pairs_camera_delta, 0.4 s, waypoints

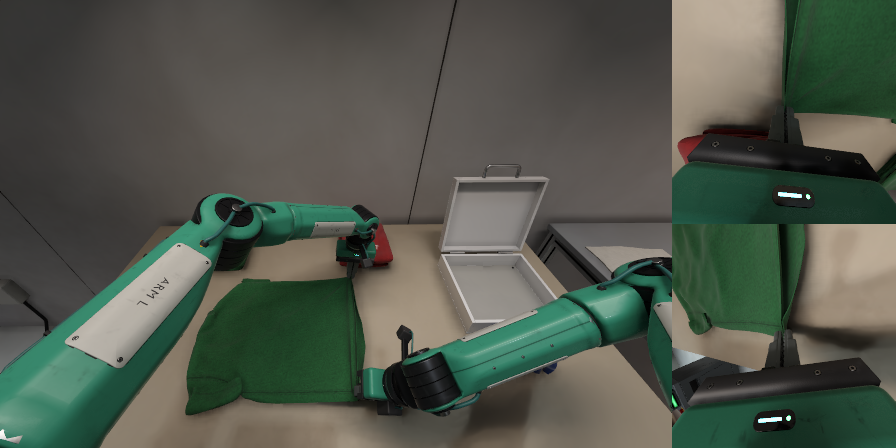R 55 362 568, -46 54 70, 89 32 34, 2. L 47 156 827, -10 78 62, -99 -7 -7, 2. Base. Head 0 38. Camera 1498, 0 -79 -62

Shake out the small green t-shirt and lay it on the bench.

R: position x=+44 y=+22 z=+18 rotation rx=+0.0 ry=+0.1 rz=+0.0 grip=-2 | L: position x=+42 y=+21 z=+18 rotation rx=+0.0 ry=-1.3 rz=+1.7 grip=-2 | base forward=+0 left=+0 turn_left=+0.0 | head pan=+0.1 tilt=+0.1
